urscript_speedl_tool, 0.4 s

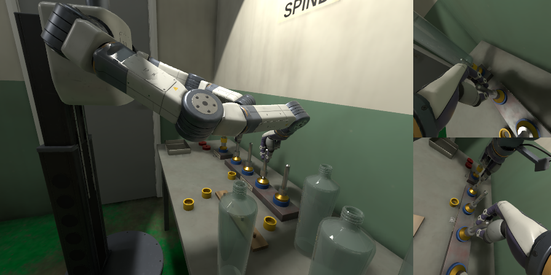R 249 287 683, -1 100 5, -6 -5 100, 7, tips 15 34 124, 24 56 126, 6 56 125, -10 42 56, -22 42 51. L 174 288 902, 1 100 4, 7 4 -100, 7, tips 15 -33 124, 24 -54 125, 6 -56 125, -10 -43 55, -22 -42 51. Base. Camera 1166, 1 30 95, 100 -4 0

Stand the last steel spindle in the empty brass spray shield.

speedl(in_tool([0.000, 0.000, 0.019, 0.00, 0.00, 0.00]), a=5) # right
rq_move(255) # right
set_thumb([0.000, 0.000, 0.000]) # right
set_index([0.000, 0.000, 0.000]) # right
set_middle([0.000, 0.000, 0.000]) # right
set_ring([0.000, 0.000, 0.000]) # right
set_little([0.000, 0.000, 0.000]) # right
speedl(in_tool([0.000, 0.000, 0.000, 0.00, 0.00, 0.00]), a=5) # left
rq_move(255) # left
set_thumb([0.005, -0.002, -0.001]) # left
set_index([-0.003, 0.000, -0.001]) # left
set_middle([0.000, 0.000, 0.000]) # left
set_ring([0.000, 0.000, 0.000]) # left
set_little([0.000, 0.000, 0.000]) # left
set_base([0.000, 0.000, 0.000])
